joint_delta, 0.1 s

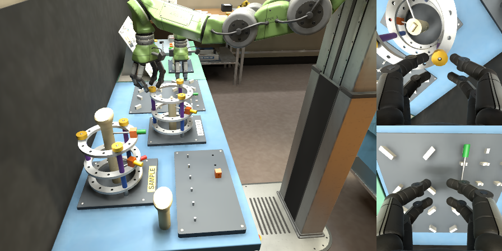R joints 19 -19 73 36 35 -110 -76, 469 -333 75, 0 0 -100, -3 100 0, 24, tips 18 -20 147, 18 20 146, -18 21 146, -18 -20 146. L joints -22 31 30 42 46 -129 -70, 598 -15 178, 0 1 -100, 75 66 1, 34, tips 18 25 147, 18 -25 146, -18 -23 146, -18 23 146. Torso joints 819. Base. Camera 524 856 564, -6 -84 -54, -100 8 0

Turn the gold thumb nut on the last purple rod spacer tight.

R500500500500500500500501t500500500i500500500m500500500r500500500 L510490539457487526769500t500500500i500500500m500498501r500500500 B500500500
